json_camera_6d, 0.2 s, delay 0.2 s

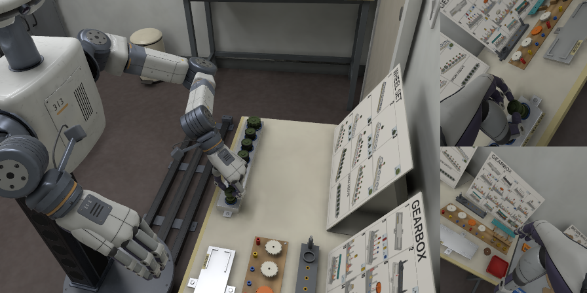R -149 171 636, 9 74 67, 96 11 -26, 96, tips 15 -12 123, 21 106 124, 4 106 125, -13 107 122, -28 104 102. L 28 129 1080, 9 74 67, -76 -38 53, 13, tips 18 -27 107, 18 -65 108, 7 -45 63, -10 -42 56, -22 -42 51. Base. Camera 872, -9 -74 -67
{"right": {"position": [-0.149, 0.171, 0.636], "rotation": [0.263, -0.666, 0.698, 0.960, 0.111, -0.256], "gripper": 0.096, "thumb": [0.015, -0.012, 0.123], "index": [0.021, 0.106, 0.124], "middle": [0.004, 0.106, 0.125], "ring": [-0.013, 0.107, 0.122], "little": [-0.028, 0.104, 0.102]}, "left": {"position": [0.028, 0.129, 1.080], "rotation": [-0.648, 0.553, -0.524, -0.756, -0.384, 0.530], "gripper": 0.013, "thumb": [0.018, -0.027, 0.107], "index": [0.018, -0.065, 0.108], "middle": [0.007, -0.045, 0.063], "ring": [-0.010, -0.042, 0.056], "little": [-0.022, -0.042, 0.051]}, "base": [0.000, 0.000, 0.000]}

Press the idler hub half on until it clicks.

{"right": {"position": [-0.150, 0.170, 0.636], "rotation": [0.263, -0.665, 0.699, 0.960, 0.111, -0.256], "gripper": 0.096, "thumb": [0.015, -0.012, 0.123], "index": [0.021, 0.106, 0.124], "middle": [0.004, 0.106, 0.125], "ring": [-0.013, 0.107, 0.122], "little": [-0.028, 0.104, 0.102]}, "left": {"position": [0.030, 0.133, 1.085], "rotation": [-0.648, 0.554, -0.524, -0.756, -0.384, 0.529], "gripper": 0.000, "thumb": [0.018, -0.035, 0.103], "index": [0.020, -0.055, 0.104], "middle": [0.007, -0.045, 0.063], "ring": [-0.010, -0.042, 0.057], "little": [-0.021, -0.042, 0.050]}, "base": [0.000, 0.000, 0.000]}
